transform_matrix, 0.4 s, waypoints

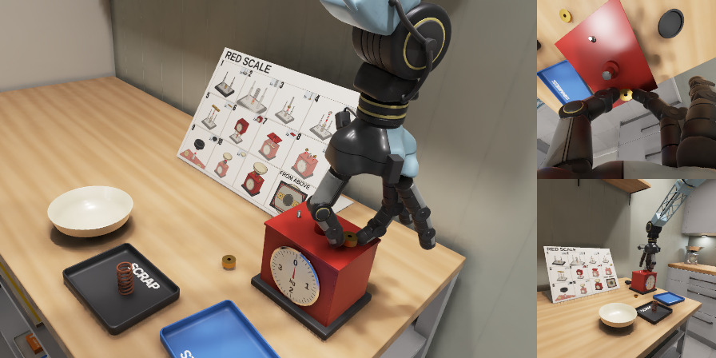R 602 -516 155, 0 1 -100, 55 -84 -1, 18, tips 0 -23 175, 30 107 170, 0 18 177, -30 107 170. Camera 72 -541 514, 84 25 -49, 34 -94 9
matrix: 0.836 0.549 -0.001 0.602 0.549 -0.836 0.009 -0.516 0.004 -0.008 -1.000 0.155; gripper: 0.018; thumb: 0.000 -0.023 0.175; index: 0.030 0.107 0.170; middle: 0.000 0.018 0.177; ring: -0.030 0.107 0.170

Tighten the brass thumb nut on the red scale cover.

matrix: 0.949 0.317 -0.001 0.602 0.317 -0.949 0.010 -0.516 0.002 -0.009 -1.000 0.155; gripper: 0.020; thumb: 0.000 -0.024 0.175; index: 0.030 0.111 0.168; middle: 0.000 0.019 0.177; ring: -0.030 0.111 0.168
